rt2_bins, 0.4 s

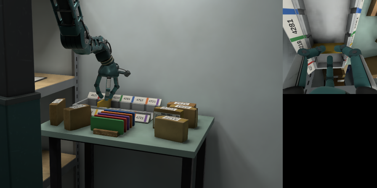R 541 183 76, -6 7 -100, -97 25 7, 29, tips 0 -23 153, 20 11 153, -19 11 153. Base. Camera -704 -906 455, 79 57 -22, 59 -81 2

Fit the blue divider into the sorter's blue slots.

0 112 105 142 127 128 76 206 128 128 128 128 128 128 128 128 128 128 128 128
